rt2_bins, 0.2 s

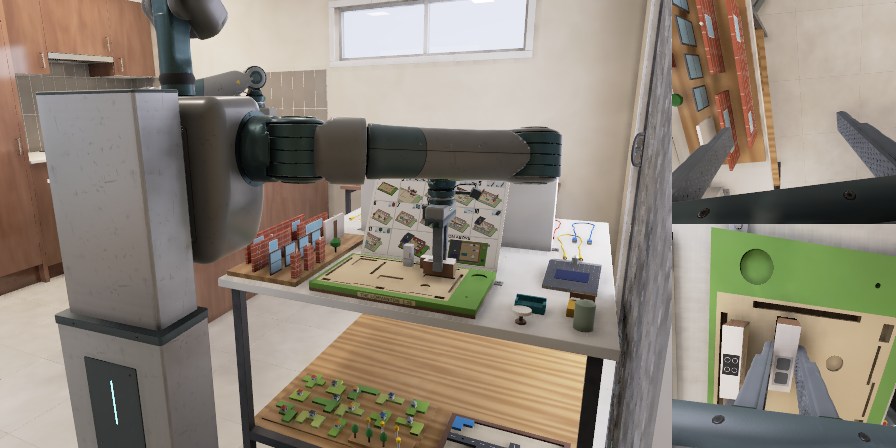R 528 -408 45, 0 0 -100, -100 7 0, 25. L 693 234 283, 0 0 -100, 0 100 0, 128. Base. Camera -719 -655 478, 89 39 -25, 39 -92 -2

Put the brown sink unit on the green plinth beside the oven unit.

0 128 128 124 128 128 128 225 128 128 128 128 128 128 0 128 128 128
